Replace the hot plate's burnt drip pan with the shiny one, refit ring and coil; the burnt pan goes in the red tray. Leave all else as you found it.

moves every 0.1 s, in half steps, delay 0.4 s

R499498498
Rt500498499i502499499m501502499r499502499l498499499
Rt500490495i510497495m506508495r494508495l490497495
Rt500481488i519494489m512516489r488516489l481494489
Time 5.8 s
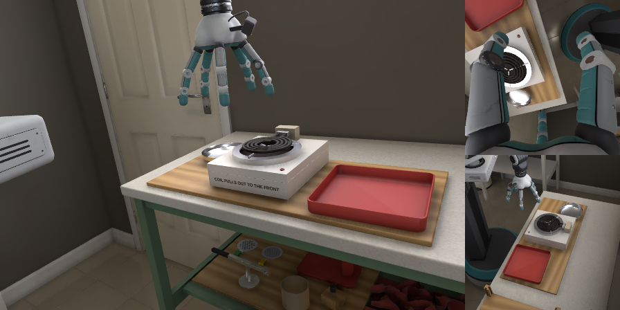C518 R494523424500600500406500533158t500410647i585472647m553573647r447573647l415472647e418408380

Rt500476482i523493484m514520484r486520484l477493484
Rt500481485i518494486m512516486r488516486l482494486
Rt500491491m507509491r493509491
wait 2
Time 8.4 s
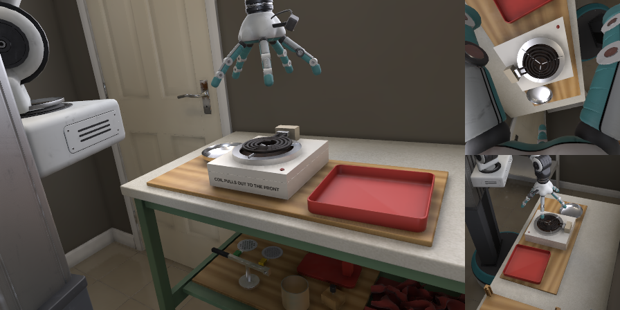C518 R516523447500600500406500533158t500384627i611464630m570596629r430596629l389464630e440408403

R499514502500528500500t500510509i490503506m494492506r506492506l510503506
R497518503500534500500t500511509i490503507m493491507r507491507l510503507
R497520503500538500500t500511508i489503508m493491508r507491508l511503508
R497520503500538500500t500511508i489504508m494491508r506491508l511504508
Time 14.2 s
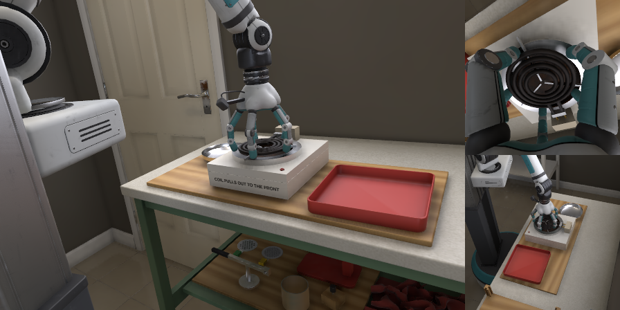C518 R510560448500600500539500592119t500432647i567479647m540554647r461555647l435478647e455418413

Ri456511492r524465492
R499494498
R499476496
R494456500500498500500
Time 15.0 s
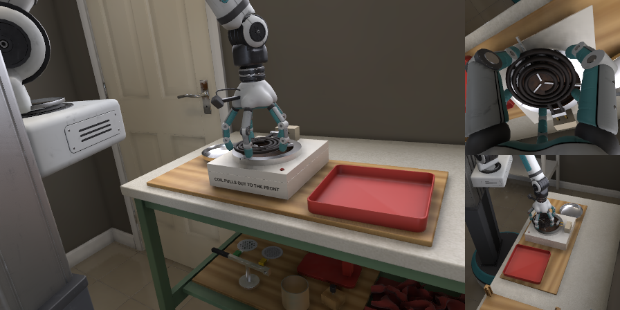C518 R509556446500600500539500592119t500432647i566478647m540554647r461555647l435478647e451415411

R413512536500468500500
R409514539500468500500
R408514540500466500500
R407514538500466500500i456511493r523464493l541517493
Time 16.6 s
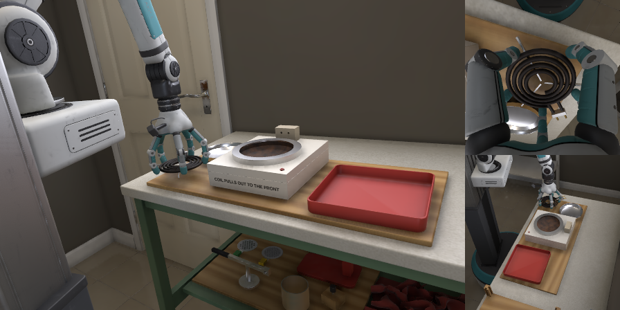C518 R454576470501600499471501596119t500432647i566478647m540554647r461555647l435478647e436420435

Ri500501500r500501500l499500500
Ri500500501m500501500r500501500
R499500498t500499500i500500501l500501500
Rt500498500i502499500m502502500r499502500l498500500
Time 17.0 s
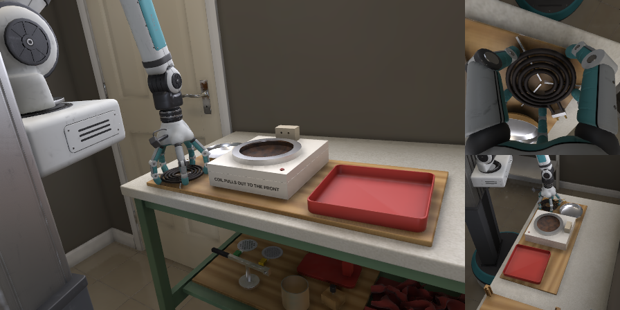C518 R454581470500600500471500596121t500430647i567477647m540554647r460555647l435477647e437423438

Rt500494500i505498500m504505500r496504500l494499500
Rt500495500r496505500l494499500
R501498498t500498500i503499500m502503500r498502500l497500500
Ri500500499m500501500
Ri498501500l501500500
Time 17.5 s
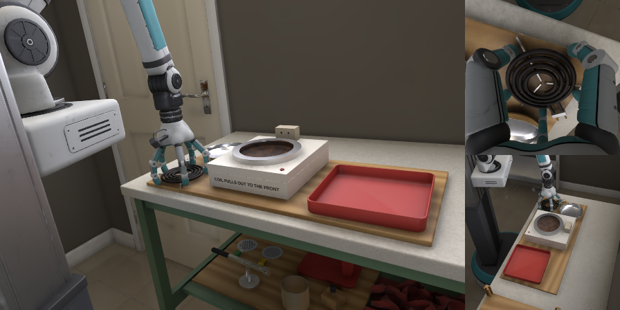C518 R454581470500600500471500596129t500427647i571477647m543558647r458558647l431477647e437423438

Ri498501500
R501500498
hold
R501486498t500496500i503499500m502503500r498503500l497499500
R499462498
R511436495i503499500m502503500r498503500l497499500
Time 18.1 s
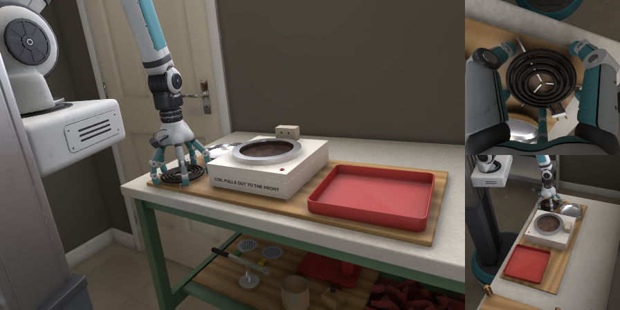C518 R454581470500600500471500596134t500425647i572477647m544561647r456561647l428476647e438423438

R530418489500498500500t500495500i505498500m503504500r497504500l495499500
R551414483500496500500t500493500i508498500m505507500r495507500l492498500
R568420478500494500500t500493501i510497500m506508500r494508500l490497500
R584442475498494501500t500491498i510497498m506509498r493509498l490497498
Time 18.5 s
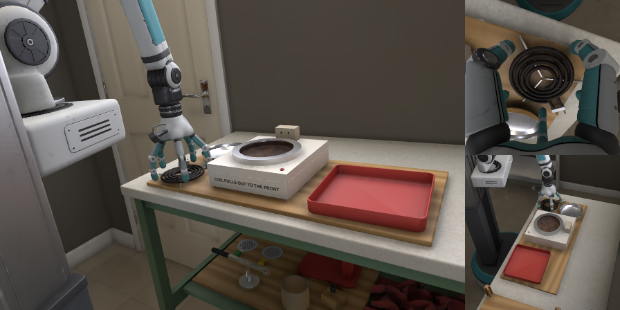C518 R455574470501600500471500596141t500421647i574476647m546563647r454563647l426476647e435418432

R598470471498494501500t500489496i510497496m506508496r494508496l490497496
R605490469500494500500t500488493i510497494m506509494r494508494l490497494
R607500466500494500500t500487493i510497493m506509493r494509493l489496493
R605504467499492498500
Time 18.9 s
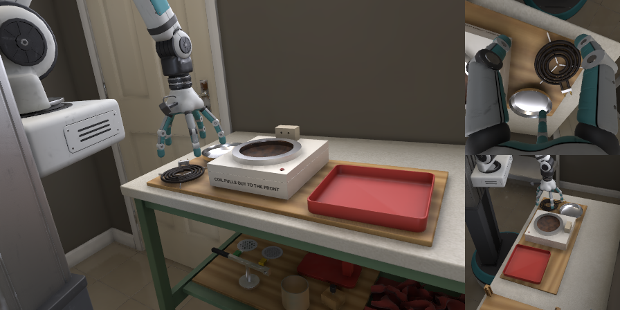C518 R469557466500600500467500595158t500412647i586472646m553573646r447573647l415472646e435411419

R605506467499492498500t500496498
R597506469499494498500t500500499
R586506473499494498500
R565506479
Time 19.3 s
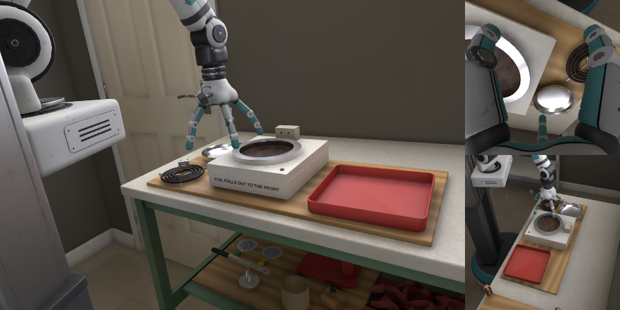C518 R492557459500600500462499593158t500397639i596469640m559582640r441582640l403469640e445414417

R542508486499498498500
R521506492500498500500
R507502496
hold
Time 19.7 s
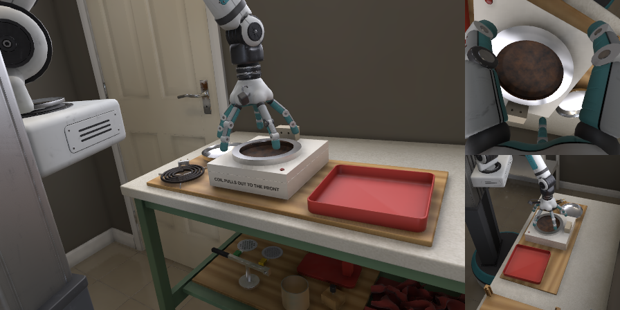C518 R511558454500600500459500591158t500397638i598468638m560584638r440584639l402468639e455419416

R498498499499500498500
hold
hold
R499510498t500503502i497501502m498497502r502496503l505502503
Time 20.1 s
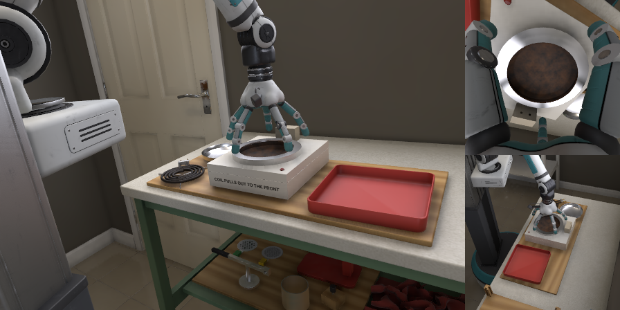C518 R514560453499600500458500591158t500397638i598468638m560584638r440584639l402468639e457420416

R498522499t500505503i496501503m498496503r503495503l507502504
R498528499t500505503m498496503r503495504l506502504
R498524499t500505503i495501503m497496503r503495503l505502503
R499514498t500507504i493502504m496495504r504494504l507502504
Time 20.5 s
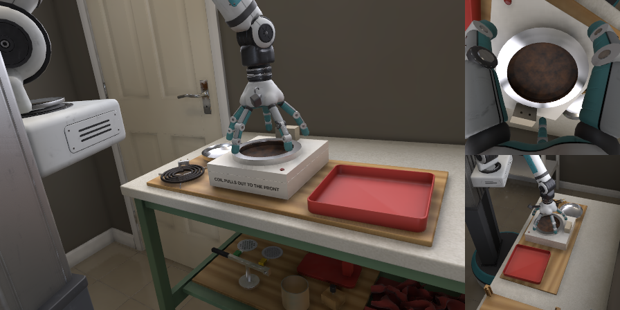C518 R513560453500600500458500591158t500397639i597469639m560583639r440583639l402468639e457421416

R499504498t500509505i491503505m494493505r506492504l509503504
Rt500508504i490503504m494492504r506492503l499500499
Rt500498499i498501501m499498501r501498501l503501501
Rt500503501i490503504m494491504r506492504l512504505
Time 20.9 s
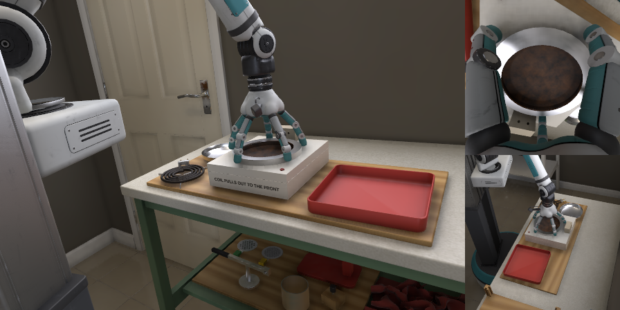C518 R513566453500600500458500591158t500404643i592470642m557578642r444577643l409471643e460423418

Rt500510503i482506506m490485506r512485507l522507508
R499496498t500513504i480507507m488483506r513483507l523507507
R498476499i479507507
R498448499l521507506
R499418504
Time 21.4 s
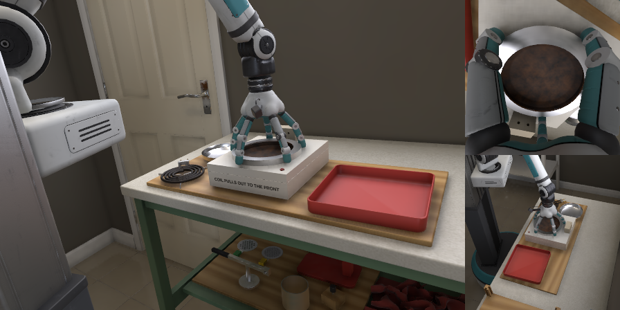C518 R513566453500600500458500591158t500406644i590470644m555576644r445575645l412471645e460423418

R501406516
R503434553500508500500
R508470589500516500500
R511492609501518502500
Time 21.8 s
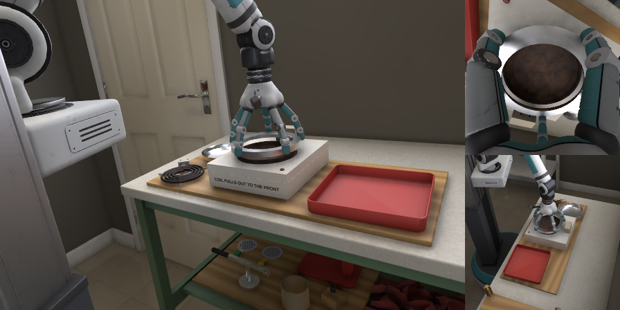C518 R513556453500600500458500591158t500407644i589470644m555575644r446574645l412471645e455418415

R512498611501518502500
R510500610500518500500
R509498608502516499500
R509498608502516499500
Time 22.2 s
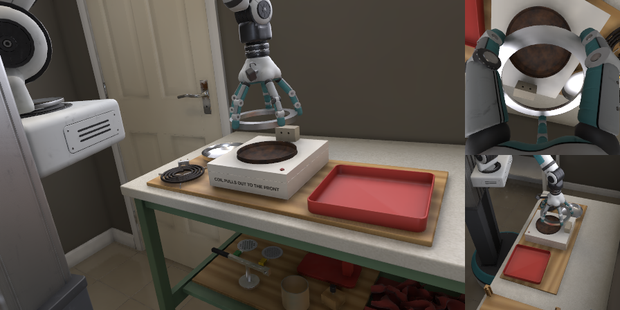C518 R515546470500600500466500594158t500407644i589470644m555575644r446574645l412471645e453420420

R509498608502518499500
R511500607502518499500
R510508605502516499500
R509534593502514499500r511484506l521506506
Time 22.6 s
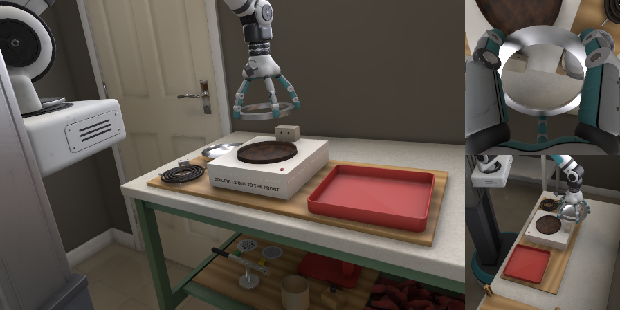C518 R518547494500600499479500598158t500407644i589470644m555575644r446574645l412471645e457430433

R507562579502512499500
R507582567502510499500
R506592555502508499500
R503594530
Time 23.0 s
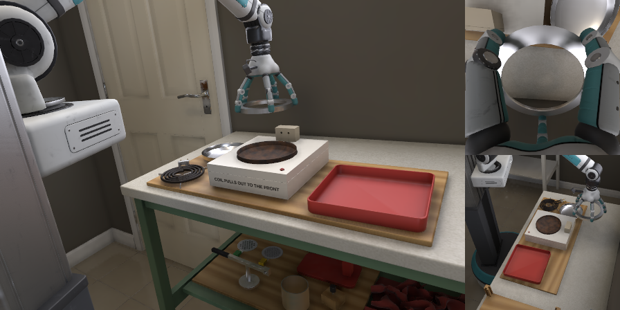C518 R520550517500600499492501600158t500407644i589470644m555575644r446574645l412471645e460446446

R501588510501502498500
R502568499
R499550498502500499500
R499536498
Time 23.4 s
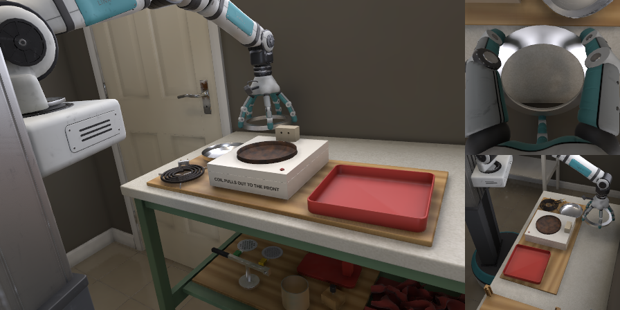C518 R521570529499600499498501600158t500407644i589471644m555575644r446574645l413471645e464467455

R499530498t500509503i484505505m492489504r508489504l516504505
R499516498t500503501i495502502m497496502r503496502l505501502
R499506496t500499500i501500500m500501500r500501500l499500500
Rt500499500i501500500
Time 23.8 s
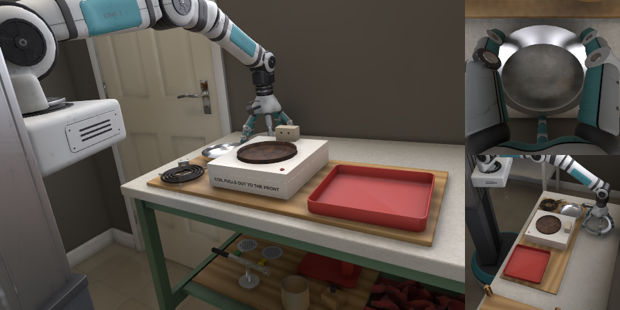C518 R521582530500600500498500600158t500407644i589470644m555575644r446574645l413471645e465476456

Rt500499500i501500500m500500499r500500501l500500499
Rt500499499i500500499m500500499r500500501l500500499
Rt500498498i502499498m502502498r499501499l498499498
Rt500497498i503499497m503503498r498502498l496499498
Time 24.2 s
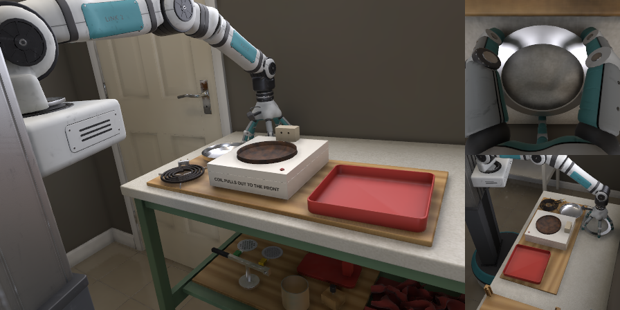C518 R521585530500600500498500600158t500404643i592470643m556577643r444576644l411470644e465478456

Rl497499498
Rt500498499i502500499m501501499r498502498l499500499
R498496499m500501500r498503498l499500500
Ri500500501l499500500
Ri499500501r500501499
Rt500500501l499500500
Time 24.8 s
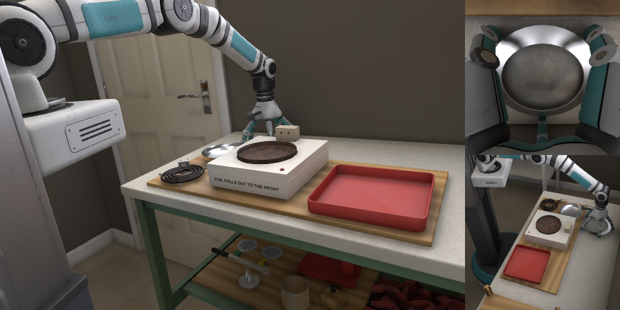C518 R521585530500600500498500600158t500402641i594469640m558579641r443578643l408469642e465478456

hold
R499486498t500497498i503499498m502503498r498503497l496499497
R499464498
R499434496
R498408492
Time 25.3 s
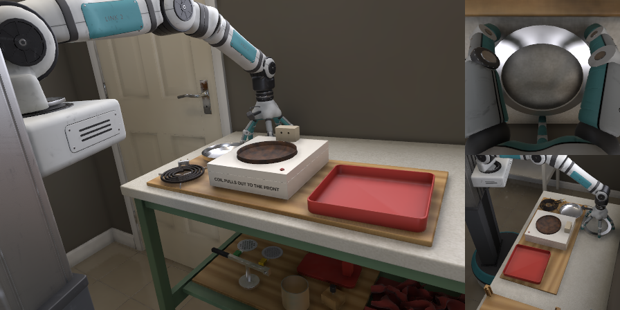C518 R521585530500600500498500600158t500400641i594469641m558580641r442580641l406469641e465478456

R498398478500498500500t500505503i496501502m497496503r502498502l503501502
R495402454500492500500t500509505i493503505m495493505r504495504l507502505
R491410436500490500500t500511507i490504507r506492507l510503507
R492414429500490500500t500504503i492503506r505492506l509503506
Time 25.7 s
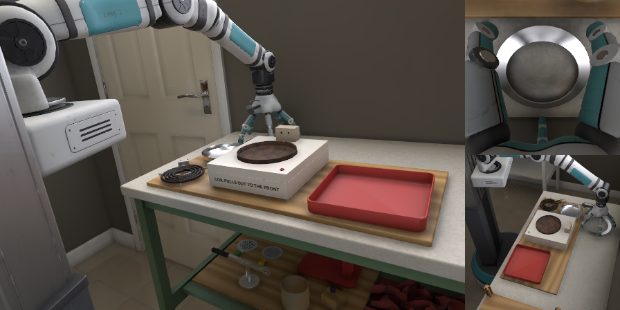C518 R521575530500600500498500600158t500398639i597468639m560583639r440582639l403468639e464468455

R491430421498488501500i496501503m497496503r502497503l504502503
R491456407498486501500t500501501i497501502r502497502l503501502
R490480397498484501500t500502501
R489494393498482501500t500500499i497501501r502498501l503501501
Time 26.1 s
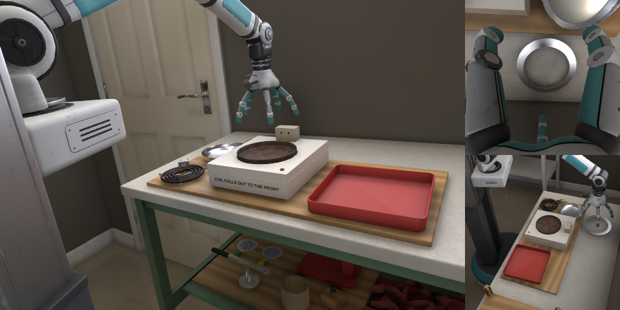C518 R520554519501600501493499600158t500407645i590471644m556577644r444577643l410470644e460446446

R489498391498482501500t500503501i492502502m495494503r505493503l508502503
R488498389500484500500t500502501i500500499m500500501r500500501l501500500
R489498391500484500500i502499499r499501500l498499499
R489498391498484501500m502502499
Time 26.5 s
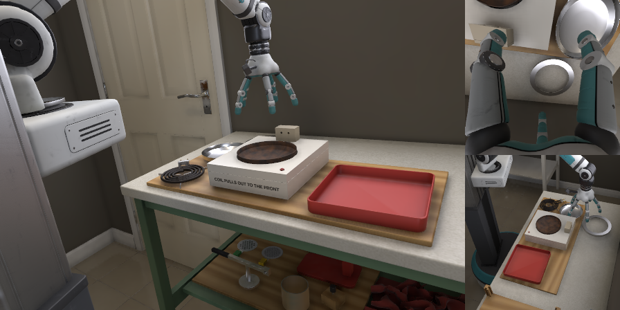C518 R518546499501600500481500598158t500408646i586472647m554574646r446574646l413472646e457430433

R489500391498482501500m500500499
R489502393498482501500l499500500
R490518411498486501500
R494546443498492501500
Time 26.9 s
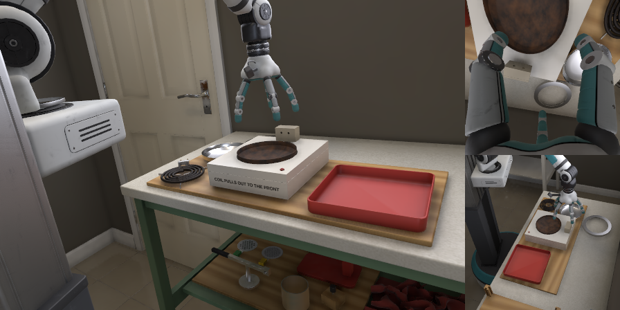C518 R515546475501600501469499595158t500410646i585472647m553573647r447573647l415472647e453420421

R496556474
R500546492500500500500
R499526498
hold
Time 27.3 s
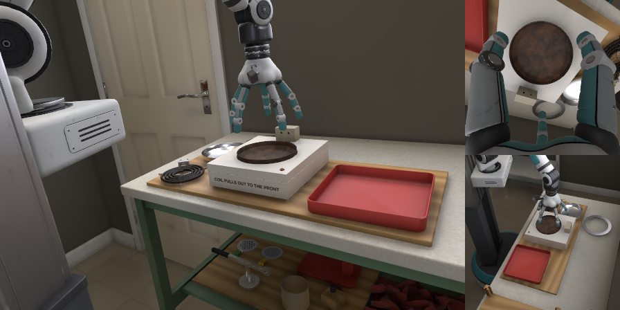C518 R513550455500600500458500591158t500410647i586472646m553573646r447573647l414472646e453417414

hold
hold
hold
R499512498t500504500i497501500m498497500r502497500l504501500
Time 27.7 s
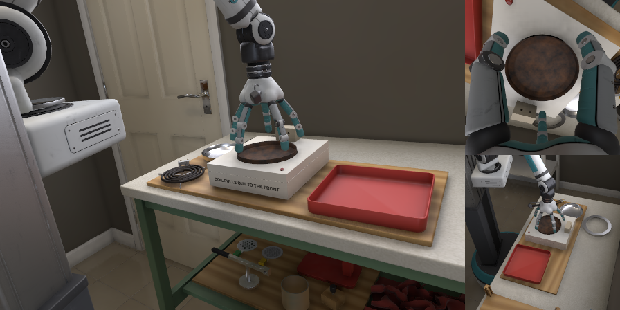C518 R513558453500600500458500591158t500410647i586472646m553573646r447573647l414472647e456420416

R499526496t500505500i495502500m497495500r503496500l505502500
R499530496t500505500i495502500m497496500
R497524497t500505500i495502500m497496500r503497500l504501500
R497514497t500507500i494502500m496495500r504495500l507502500
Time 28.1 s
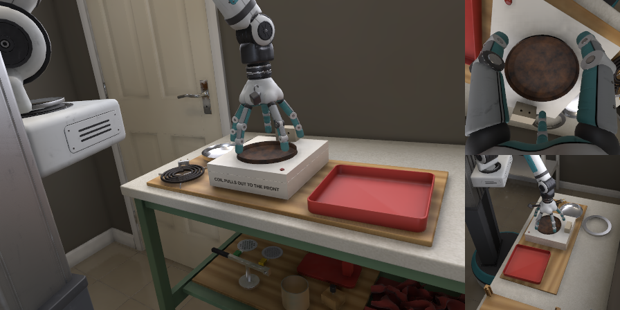C518 R513559453500600500458500591158t500410647i586472646m553573646r447573647l414472647e457420416

R497506497t500509500i492503500m495493500r505493500l509503500
Rt500502500i490503500m500501500r499501500l499500500
Rt500502502i493502502m495493502r504494502l507502502
Rt500508503i486504503m489485503r510485504l517505504
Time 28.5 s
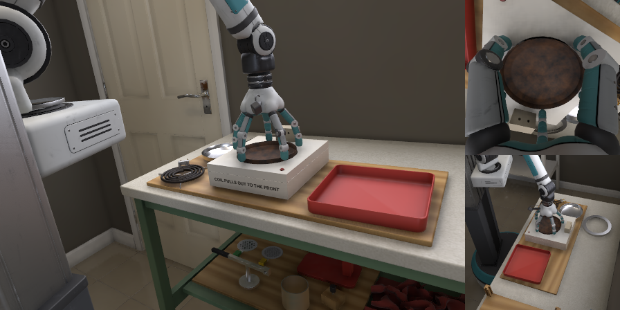C518 R513565453500600500458500591150t500418647i579475647m549567647r451568647l420474647e459423418

Rt500514503i480506503m485479503r517476504l527509504
R499494498m485481503r515479504
R499476498l525510503
R501452498m485483502
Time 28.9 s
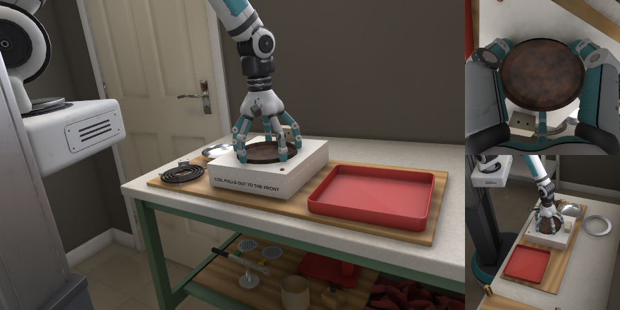C518 R513565452500600500458500591147t500420647i575476647m547565647r451568647l421474646e460423418

R504428493i480508503
R514420483500498500500
R541450461
R567486438500496500500
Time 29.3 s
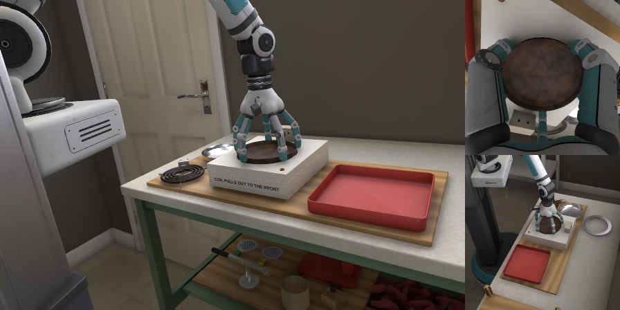C518 R513562452500600500458500591144t500420648i574475647m547563647r452566647l422474647e457420416

R579506429500496500500
R578508427500496500500m484483502r513479503
R577508427500494500500
R577508427
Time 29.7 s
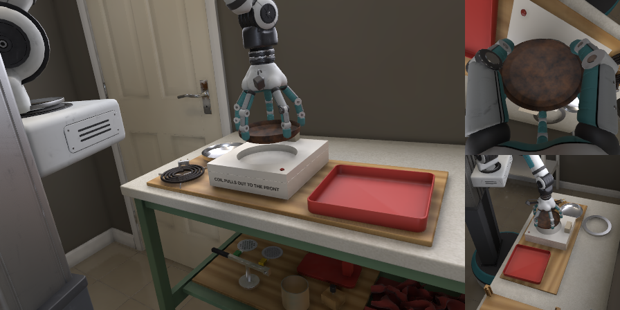C518 R519550447500600500456500590144t500420648i574476647m547563647r452566647l422474647e456417410

R577508427499496498500
R577510429499494498500
R574520432
R569532436498496499500i480507502m484483502r513479503l524511503
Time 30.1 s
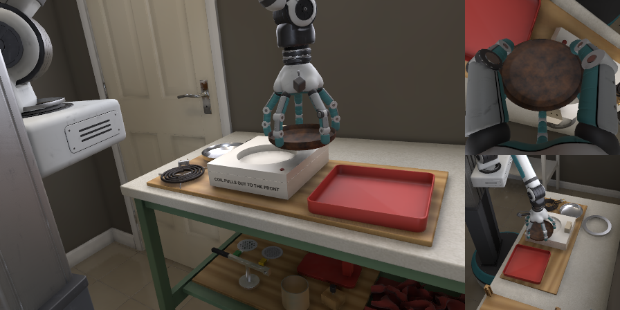C518 R537552431499600501453499588144t500420648i574476647m547564647r452566647l422474647e466423405

R556538444
R545536455499498498500
R528532473
R511526488
